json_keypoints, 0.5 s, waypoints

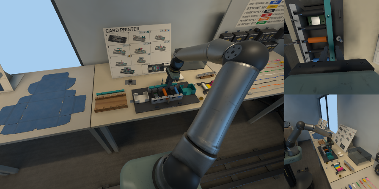R 550 -158 73, 0 15 -99, 100 0 0, 25. Base. Head -11 50. Camera 8 135 672, 62 -13 -77, -20 -98 0
{"arm": {"points": [550.2, -176.1, 191.6, 527.8, -158.0, 73.0, 572.4, -158.2, 72.9]}, "base": [0.0, 0.0, 0.000], "head": [-0.200, 0.880]}

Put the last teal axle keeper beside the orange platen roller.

{"arm": {"points": [550.5, -174.7, 211.3, 528.6, -156.5, 92.7, 572.3, -156.7, 92.6]}, "base": [0.0, -0.1, 0.000]}
